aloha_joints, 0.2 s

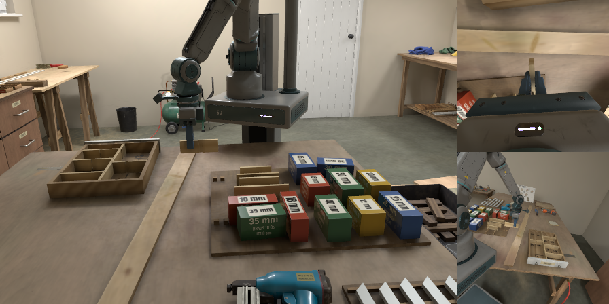R joints -28 41 -35 114 39 37 31, 521 6 120, 0 0 -100, -89 -45 0, 8. Torso joints 587. Base. Camera 1479 576 485, -86 -39 -34, -41 91 -3
[-0.496, 0.713, -0.613, 1.991, 0.674, 0.648, 0.541, 0.07, 0.587, 0.000, 0.000, 0.000]

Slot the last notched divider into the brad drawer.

[-0.376, 0.691, -0.604, 2.030, 0.664, 0.624, 0.422, 0.00, 0.587, 0.000, 0.000, 0.000]
